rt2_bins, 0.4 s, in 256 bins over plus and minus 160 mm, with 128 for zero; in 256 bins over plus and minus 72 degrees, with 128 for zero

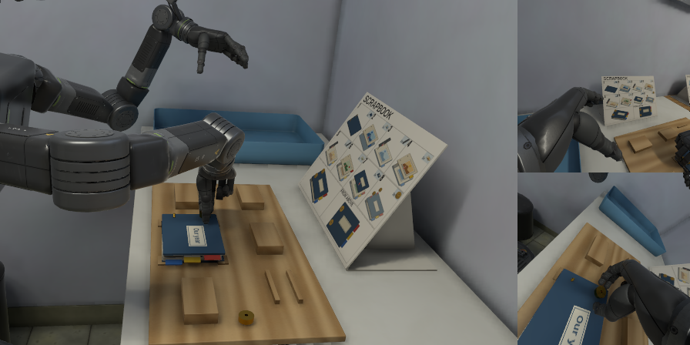R 497 -81 47, 0 0 -100, 9 100 0, 34, tips 15 21 124, 24 71 126, 6 70 125, -10 41 65, -22 39 59. L 548 282 292, 21 -72 -66, -96 -3 -28, 96, tips 15 12 123, 21 -106 124, 4 -106 125, -13 -107 122, -28 -104 102. Base. Camera 405 -1064 521, 18 92 -36, 98 -16 10

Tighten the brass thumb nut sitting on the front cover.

0 128 128 127 128 128 209 169 128 130 128 128 128 128 128 128 128 128 128 128 128 128 128 128 128 128 128 128 128 0 128 128 128 128 128 128 128 128 128 128 128 128 128 128 128 128 128 128
